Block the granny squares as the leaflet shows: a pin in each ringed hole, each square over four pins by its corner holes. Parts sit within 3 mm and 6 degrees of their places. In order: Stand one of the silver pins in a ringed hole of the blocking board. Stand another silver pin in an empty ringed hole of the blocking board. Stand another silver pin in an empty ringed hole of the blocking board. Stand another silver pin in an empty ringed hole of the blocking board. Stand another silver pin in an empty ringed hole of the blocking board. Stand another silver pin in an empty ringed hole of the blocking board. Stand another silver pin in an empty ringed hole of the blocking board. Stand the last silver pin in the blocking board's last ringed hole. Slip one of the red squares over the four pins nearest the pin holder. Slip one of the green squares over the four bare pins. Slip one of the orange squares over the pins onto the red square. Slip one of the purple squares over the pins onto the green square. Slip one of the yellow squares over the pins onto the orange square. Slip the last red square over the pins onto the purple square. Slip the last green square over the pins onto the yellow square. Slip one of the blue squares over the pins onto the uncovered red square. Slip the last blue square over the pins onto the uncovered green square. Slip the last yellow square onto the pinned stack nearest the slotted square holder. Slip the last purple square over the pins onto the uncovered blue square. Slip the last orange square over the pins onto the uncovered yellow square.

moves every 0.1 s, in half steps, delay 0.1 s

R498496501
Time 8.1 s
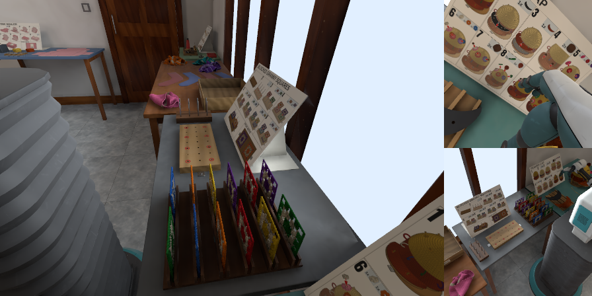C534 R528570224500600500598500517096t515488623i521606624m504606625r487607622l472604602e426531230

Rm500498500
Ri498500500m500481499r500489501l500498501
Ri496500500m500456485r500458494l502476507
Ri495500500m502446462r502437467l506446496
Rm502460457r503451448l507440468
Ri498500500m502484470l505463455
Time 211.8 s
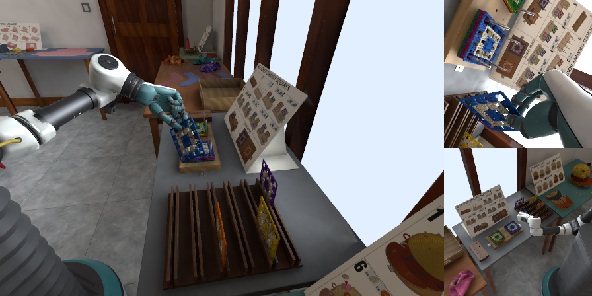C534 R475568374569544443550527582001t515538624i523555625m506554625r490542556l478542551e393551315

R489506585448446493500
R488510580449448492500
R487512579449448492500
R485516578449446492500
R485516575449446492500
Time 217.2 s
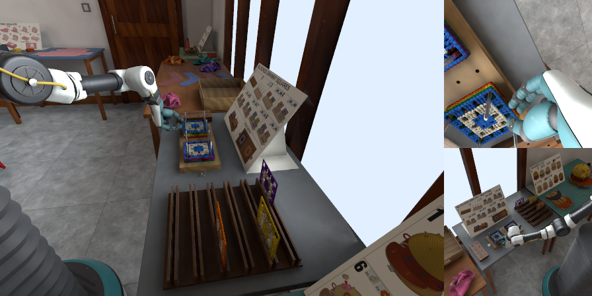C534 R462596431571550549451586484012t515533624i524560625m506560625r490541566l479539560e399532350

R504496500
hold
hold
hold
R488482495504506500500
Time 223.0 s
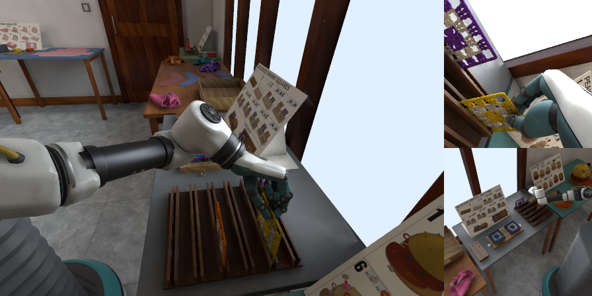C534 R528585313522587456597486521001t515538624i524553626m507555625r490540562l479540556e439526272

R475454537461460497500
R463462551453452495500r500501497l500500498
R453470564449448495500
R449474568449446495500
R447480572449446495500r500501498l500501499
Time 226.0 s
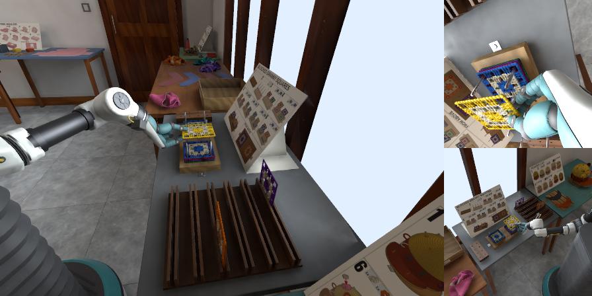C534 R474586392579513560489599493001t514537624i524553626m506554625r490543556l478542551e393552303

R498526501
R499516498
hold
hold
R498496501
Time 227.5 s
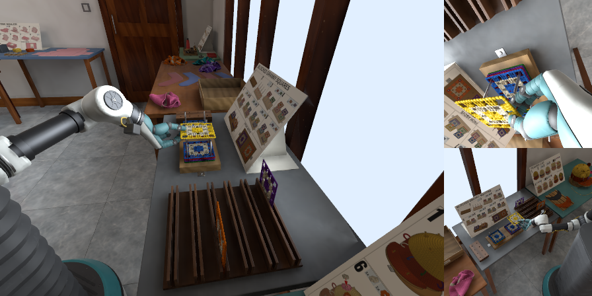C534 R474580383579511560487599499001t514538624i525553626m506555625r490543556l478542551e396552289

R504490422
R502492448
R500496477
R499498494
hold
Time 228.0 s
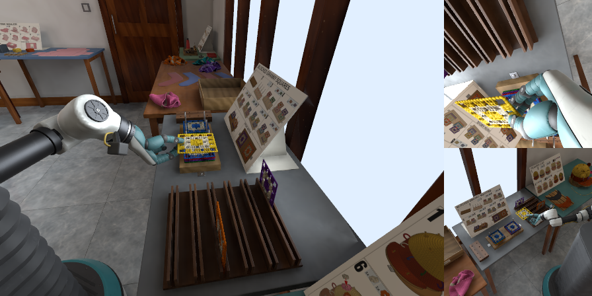C534 R475578362579510560487599499001t514538624i525553626m506555625r490543556l478542551e402546268

hold
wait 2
R501498502
hold
hold
Rt504515495i497492497
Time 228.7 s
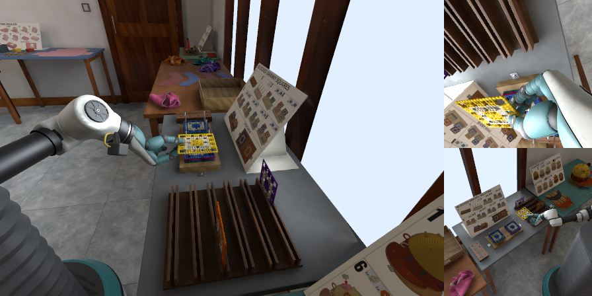C534 R476578362579510560488599499001t514538624i525553626m506555625r490543556l478542551e403546268

R498498501
R499498505
R496500530
R493502557
R492504587
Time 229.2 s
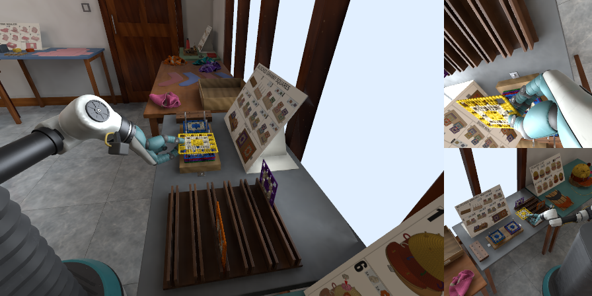C534 R476578364580510560488599499001t514538624i524553626m506555625r490543556l478542551e402547270

R491508604
R490510607
R491512597
R493522564
R495530531
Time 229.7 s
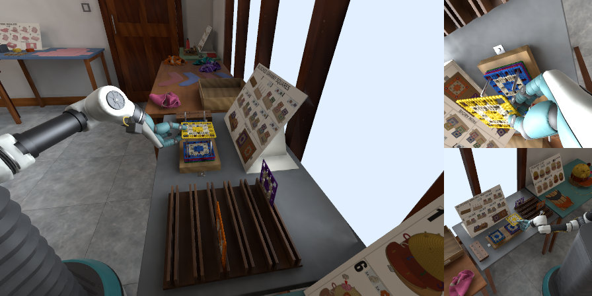C534 R474581388580510560488599499001t514538624i524553626m506555625r490543556l478542551e394553298

R497524506
hold
hold
hold
hold
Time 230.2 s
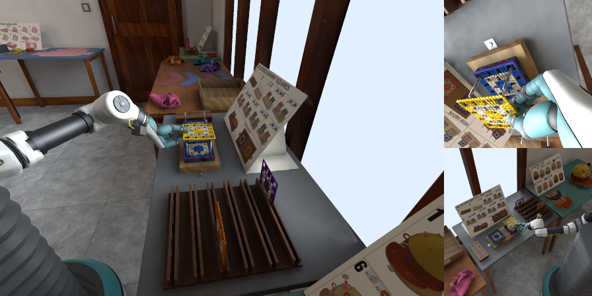C534 R474585392580510560488599499001t514538624i524553626m506555625r490543556l478542551e393552302

hold
R497496499
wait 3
R497510499501502495500
R496522498502502492500
R496528498500502493500
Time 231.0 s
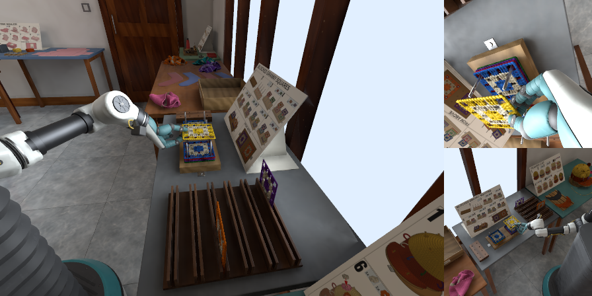C534 R473585392580510560488599499001t514538624i524553626m506555625r490543556l478542551e393553302

R497522499
R498512501
hold
R498498501
hold
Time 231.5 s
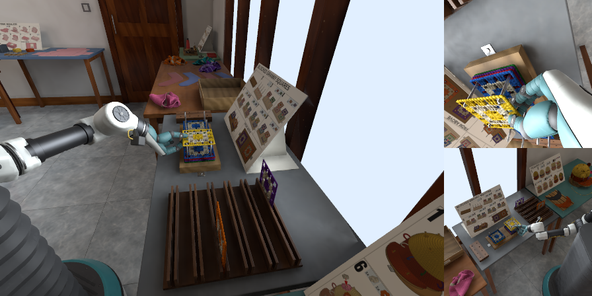C534 R473591392581507559492600500001t514538624i524553626m506555625r490543556l478542551e392553302

hold
R500498500501500506500
R500500500500500512500
R500500500497500515500
R498502501496500516500
R500502500497500518500
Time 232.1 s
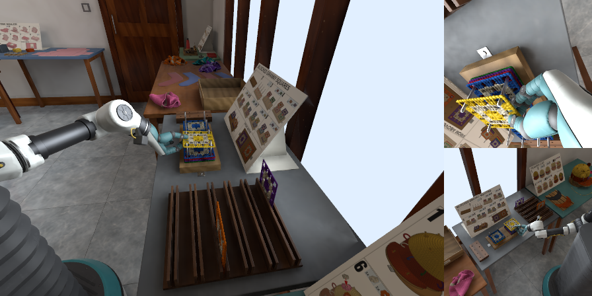C534 R473592392580514559484599499001t514538624i524553626m506555625r490543556l478542551e393552303

R500502500498500517500
R501500502497500515500
R499500503498500513500t504511497i499493498m500495498
Rt501504499i500498499m500498499
Rt500499500i500501500m500501500
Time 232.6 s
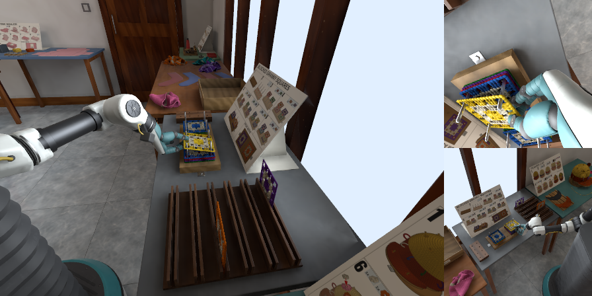C534 R474594392577525558471596497001t515538624i524554626m506555625r490543556l478542551e397552304

Rt500497500i500503500m500503500
Rt500496500i500504500m500505500
Ri499503500
Rt500499500i499505500m500502500r500499502l500499501
Ri500503500r501497503
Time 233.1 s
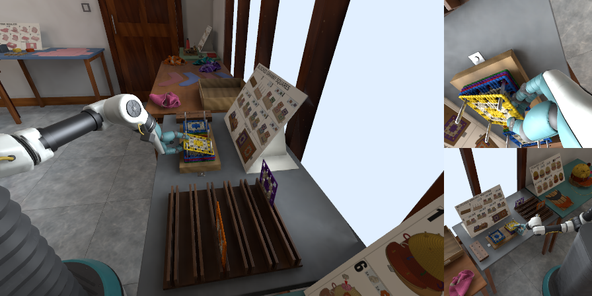C534 R474594392577526558470595497011t514533624i524558626m506560625r490543556l478542551e397552304

R499496498499500503500r500499506l501498505
R497498499499500510500r500499504l501499504
R496498500497498518500
R490500499497498523500r500500502l500500502
R486500499497500523500i500500499r500500502
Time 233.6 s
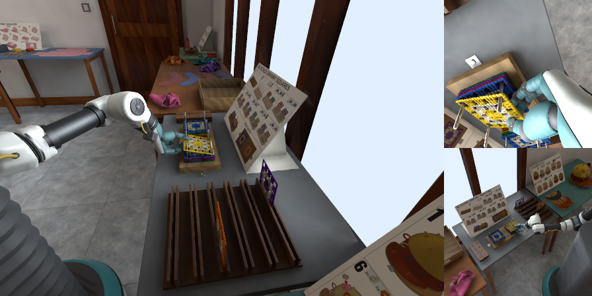C534 R473594392574533558462592496012t515533624i524561626m506560625r490540562l478540555e400551304

R481500499496500521500r500500502l500500502
R478500499497500515500r500500502
R480502498497500511500r500500502l501500502
R486502499498500508500r500500502
R496498500
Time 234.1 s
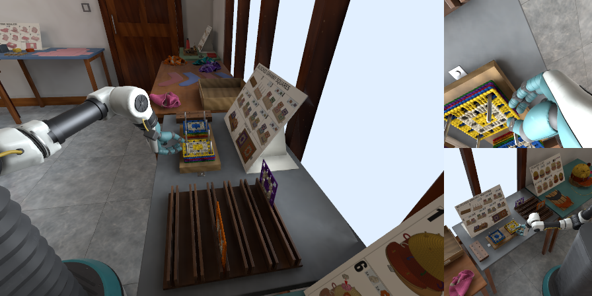C534 R469596391569545557449586493012t515533624i524561625m506560625r490540565l479539558e402551304

Rl500500501
R503498501
R504498500
R505496501
R503498501
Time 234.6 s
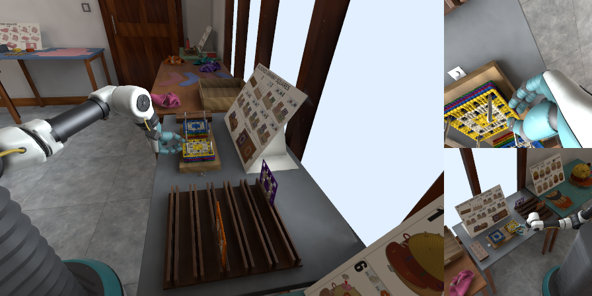C534 R469596391568546557448585493012t515533624i524561625m506560625r490540566l478539560e403550304

hold
hold
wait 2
R493484500504506500500
R487472498510516501500t500496500i500504500m500504500
R496466498518534503500
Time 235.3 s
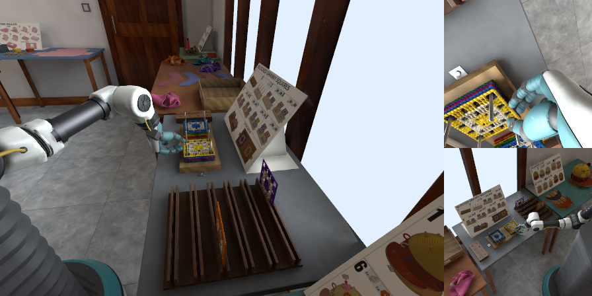C534 R470595391569545557448585495012t515533624i524561625m506560625r490540566l478539560e403550304

R512464498526550506500
R530460496533560506500
R542458492534564508500m500501500
R552456486535566510500
R558458481538568510500
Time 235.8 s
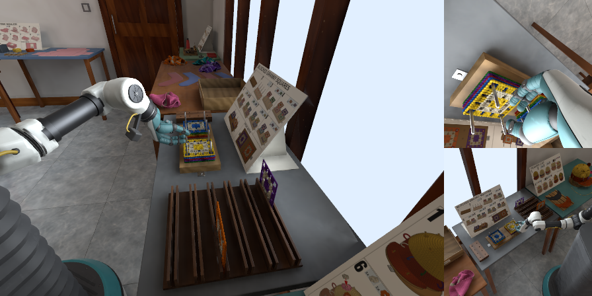C534 R475586389586539532451579537020t515530624i524565625m506564625r490540566l478539560e402551303

R564462475538568510500
R567466473539568512500
R568470470537566513500
R570474465539566512500
R572478461540566514500
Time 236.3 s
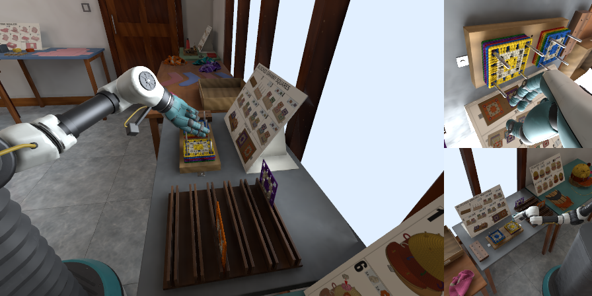C534 R491578382590543495477557579020t515530624i524565625m506564625r490540566l478539560e412548302

R575482457542564513500
R574484456541564511500
R573490451543564510500
R571494450543564510500
R570496449543564510500
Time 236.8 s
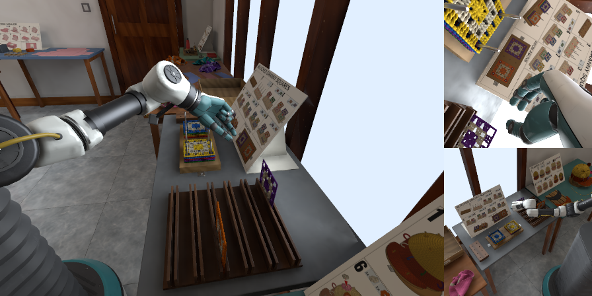C534 R511575369569563464529521593020t515530624i524565625m506564625r490540566l478539560e425542301

R565500449543564507500
R565504444543566507500
R560506447541566507500
R555508448541566507500
R542510457538560506500
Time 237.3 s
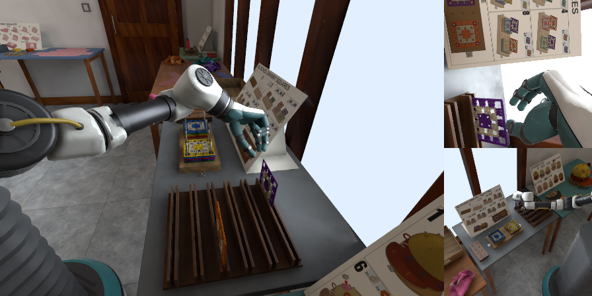C534 R528577355540582460577494564020t515530624i524565625m506564625r490540566l478539560e434535301

R533508465534556503500
R518506478524542502500
R507502489517530502500
hold
R497496499503506501500
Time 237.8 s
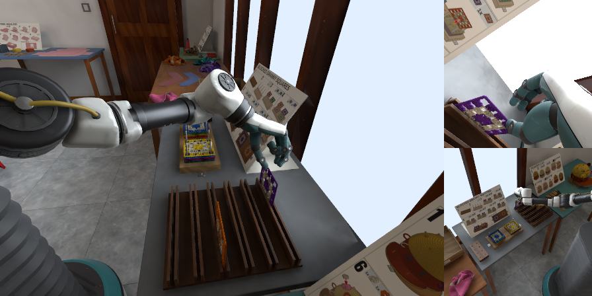C534 R536580347521593470596485523020t515530624i524565625m506564625r490540566l478539560e438531306

hold
hold
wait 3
R496494500
hold
hold
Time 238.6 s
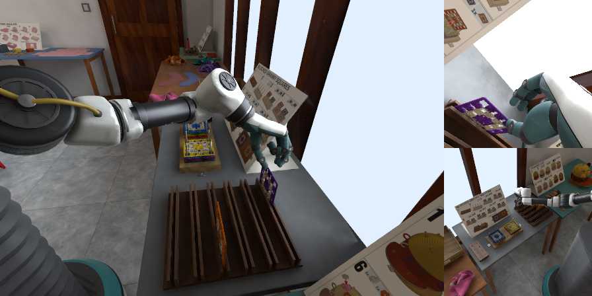C534 R535580347520593471597485520020t515530624i524565625m506564625r490540566l478539560e438530306

hold
R498514497
R498532497t500502500i500497500m500497500
R497538499t501505499i499499500m500498500
R498530501t500505500i500497500m500496500
R497516499t500504500i500496500m500495500
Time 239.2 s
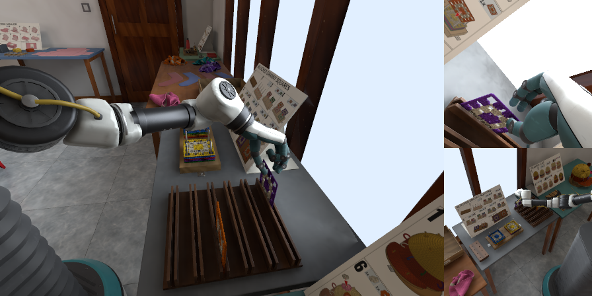C534 R535586347520593471597486520016t515531624i524563625m506563625r490540566l478539560e438531309

Rt500503500
Rt500504500i500496500m500495500
Rt500504500i500496500m500495500
R497494499t500504500i500496500m500495500
Rt500499500i500495500m500500499
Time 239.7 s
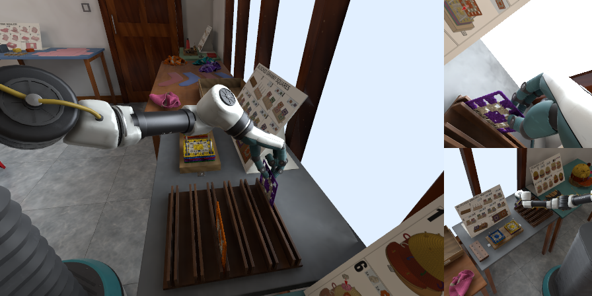C534 R535588347520593471597485520005t515537624i524557625m506556626r490540566l478539560e437531310

Ri500495500m500501499
Rt500505499i499499500m500497499
Rt501512497i499498499m499494499r500500498l500500498
Rt502517494i498496497m499492497r500500497
Rt502516494i499494497m499492496r500500497l501500497
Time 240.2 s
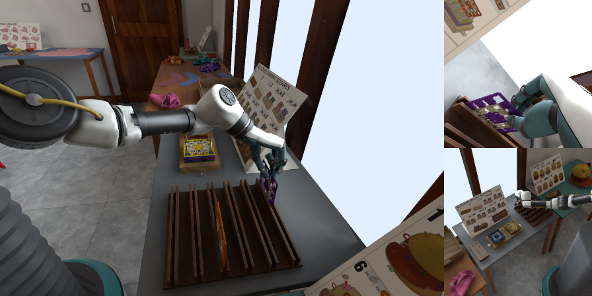C534 R535588347520593471597485520003t515537625i524555626m506555626r490540565l478539559e437531310

R497492499m500491496r500500497
R497470499r500500497l501501498
R496446500499498498500t501515495r500500497l501501498
R491438508489488497500i498494498r500500497l500500498
R483444519475474496500l500500498
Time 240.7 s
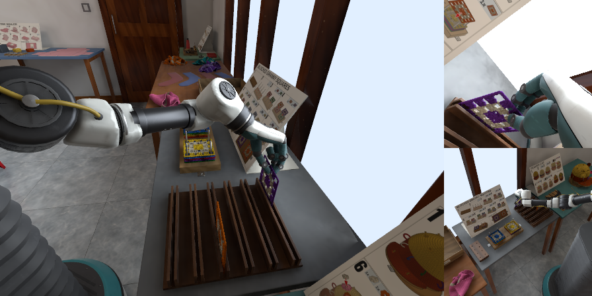C534 R535583347521593471597485521001t515538624i524555625m507554626r490540561l479540555e438531307

R467454539461460492500r500501497l500500498
R451464560454452492500
R439472574449448492500l500501498
R435474579448448490500
R429482582447446491500r500501499
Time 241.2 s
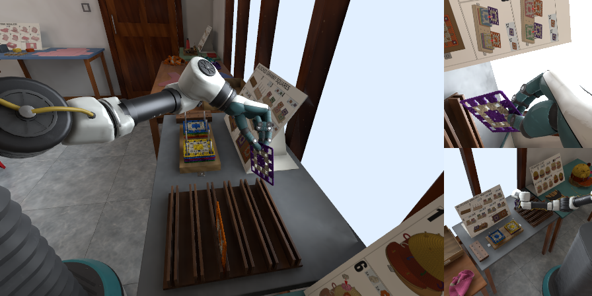C534 R527572358540578452582493556001t515538625i523555625m507554626r490541557l479541552e433535310

R427484581448446493500
R425488582448446493500
R424492580449448492500r499502499
R426496579448448490500
R426498577448448490500
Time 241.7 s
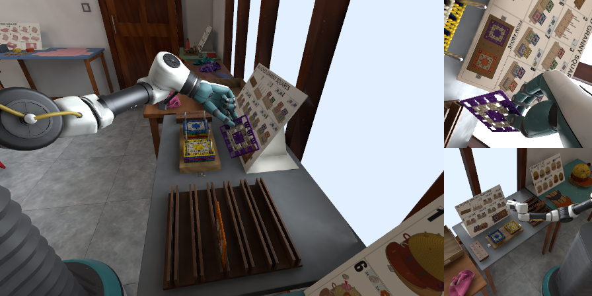C534 R510568379569550448548523585001t515538625i523555625m507554626r490542556l478541551e419540322

R426502577447448491500
R425504575448448493500
R427506574449448492500
R430510570448448490500
R431516569447448491500
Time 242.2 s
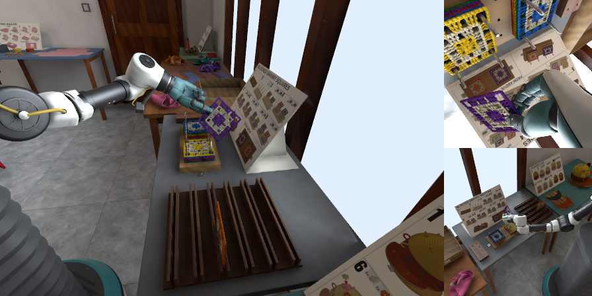C534 R492568401592523469511560579001t515538625i523555625m507554626r490543556l478541551e404542332

R434518566448448490500
R437520564448448490500
R440526560448448490500
R447530556448448490500m498491495l500501500
R453534550450448489500
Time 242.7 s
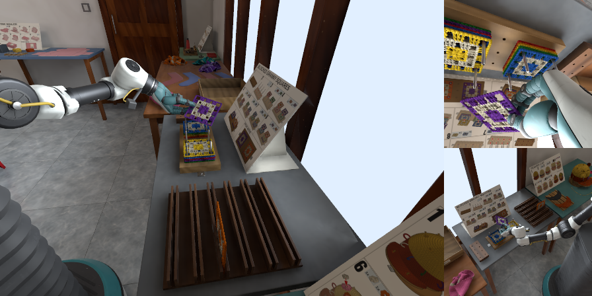C534 R476574420599509507489590542001t515538625i523555625m507554626r490543556l478541551e395539341

R461538541453450490500
R472534532458456492500
R484528516467468496500
R492518507477478497500
R496508500490488499500
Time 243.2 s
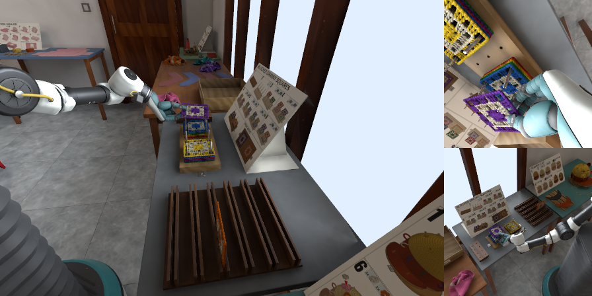C534 R467584431590511542488599499001t515538625i523555625m506553625r489543556l478542551e393536346

R497500499
Rt500515495i499494498m500492496
hold
R499498498499500498500
R499502498494500494500
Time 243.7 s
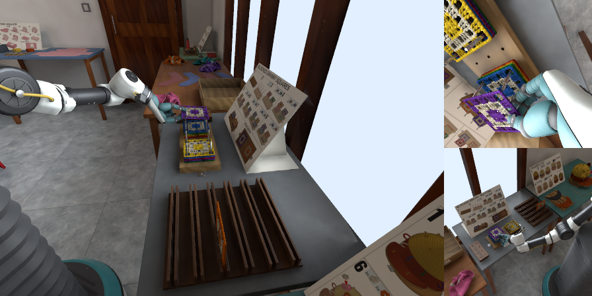C534 R467585431588513547489599494001t515538625i523555625m506553625r490543556l478542551e393536346

R497506499492500491500
R498510501491502489500
R498514501493500488500
R498516501494500494500
R497520499497500502500
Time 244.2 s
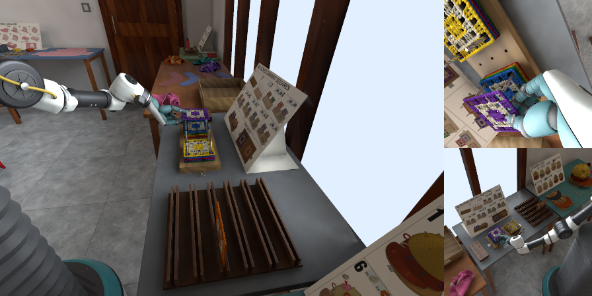C534 R467587431589510545495599488001t515538625i524555625m506553625r490543556l478542551e394533349

R498510501497500511500
R499502498498500517500
R498496501498500520500t499515495
R497498499498500520500
R500494500497500518500
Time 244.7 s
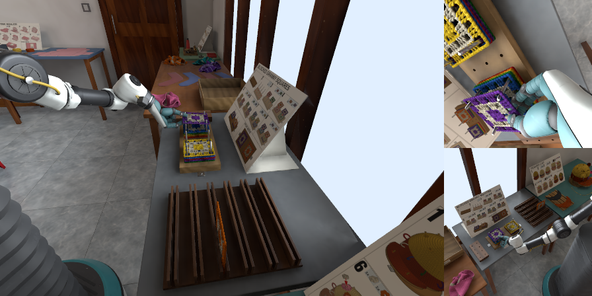C534 R467592432587519545487598485001t515538625i523555625m506553625r489543556l478542551e396531351

R499496498497500515500t499511496i499496498m500494497
R498496501499500510500t500504499i500499500m500498499
R497496499t500499500i500501500m500501500
Rt500497500i500503500m500503500
Rt500495500i500505500m500505500
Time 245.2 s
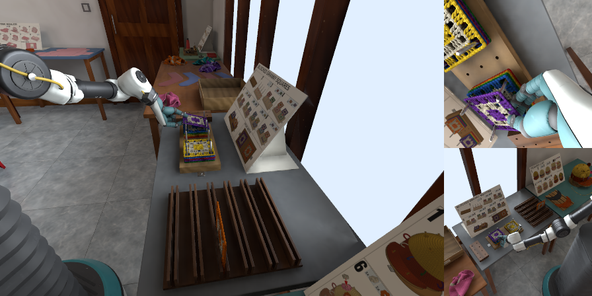C534 R467592432585529545476596483003t515537625i524556626m507554625r489543556l478542551e397530352

hold
Ri500502500m500503500r500499502l500499501
Rt500500499r500498503l501498503
R497496499501500502500m500501500r501497504l501497504
R497496499499500510500r500498506l501499503
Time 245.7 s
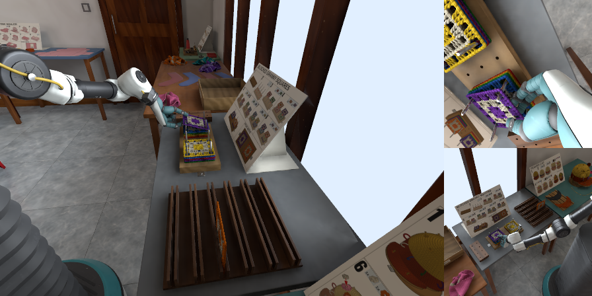C534 R467592432585529545476596483013t515532625i524560625m507559625r490542557l478541552e397530352

R495498499497500518500r500500504
R490500499497500523500r500500504l500500502
R484504496495500524500
R481504495496500521500r500500502l500500502
R479504496497500515500
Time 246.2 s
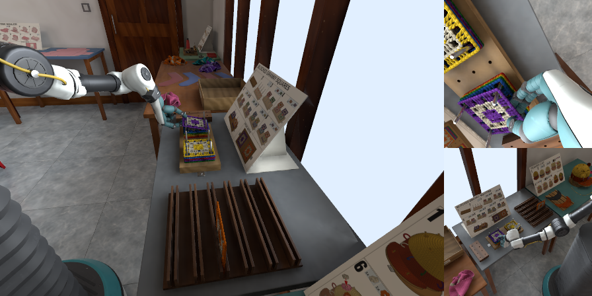C534 R466593432579542544462591481012t515533624i524560625m507560625r490540564l478539557e398528353

R482502497499500510500r500500501l501500502
R485500497500500507500
R492498498
R499498498
R503498498
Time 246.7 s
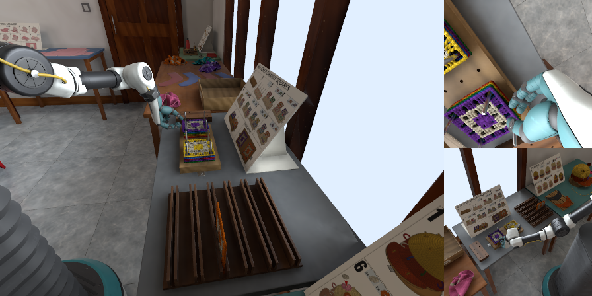C534 R462595431575550543454586480012t515533624i524560625m507560625r490540565l479539559e398529353

R504496500
R504496500r500500501
hold
R500496500
hold
